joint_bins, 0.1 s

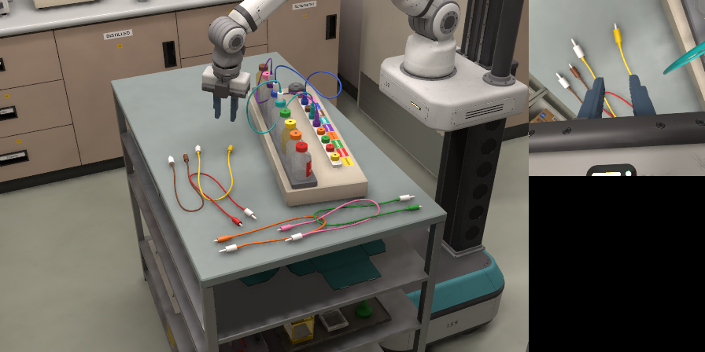R joints -9 48 72 -9 61 -40, 721 74 141, 3 -14 -99, -80 59 -11, 30. Torso joints 578. Base. Camera 1173 1487 924, -30 -78 -55, -92 38 -3

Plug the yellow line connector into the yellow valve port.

126 140 117 116 145 127 70 128 128 128 128
